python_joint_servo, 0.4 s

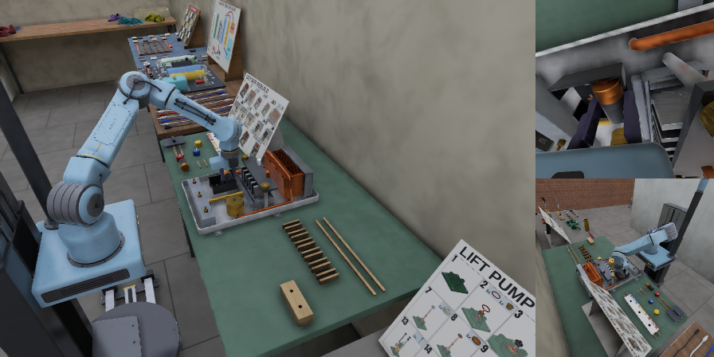R joints -56 58 -62 103 41 70 41, 553 154 46, 0 0 -100, 100 -1 0, 32. Torso joints 456. Base. Camera 284 -904 772, 30 77 -57, 92 -38 -3
arm.servo_j([-0.971, 1.017, -1.083, 1.791, 0.714, 1.228, 0.711])
arm.gripper.move(0.032)
torso.move(0.456)
base.move(0.000, 0.000, 0.000)

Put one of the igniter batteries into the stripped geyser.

arm.servo_j([-0.960, 1.043, -1.061, 1.796, 0.752, 1.201, 0.702])
arm.gripper.move(0.001)
